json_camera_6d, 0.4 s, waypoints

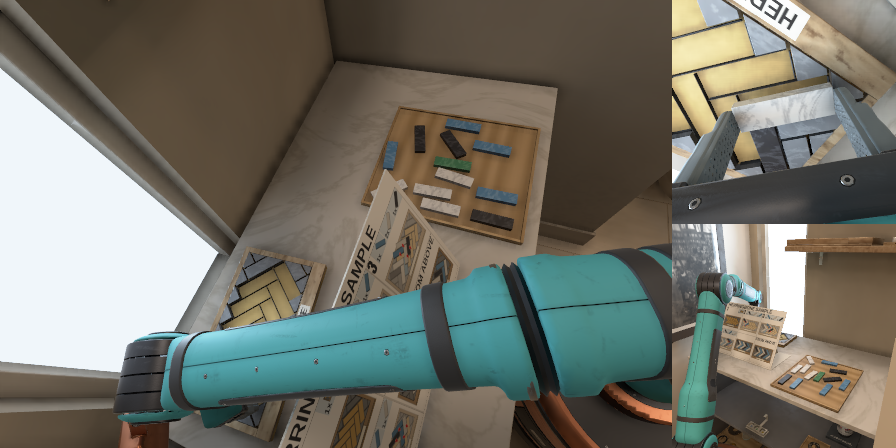R -163 274 566, 14 46 88, 47 75 -47, 80. Base. Camera 649, -14 -46 -88
{"arm": {"position": [-0.163, 0.274, 0.566], "rotation": [0.870, -0.481, 0.109, 0.472, 0.748, -0.467], "gripper": 0.080}, "base": [0.000, 0.000, 0.000]}

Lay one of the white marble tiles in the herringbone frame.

{"arm": {"position": [-0.160, 0.279, 0.576], "rotation": [0.870, -0.481, 0.108, 0.472, 0.748, -0.467], "gripper": 0.070}, "base": [0.000, 0.000, 0.000]}
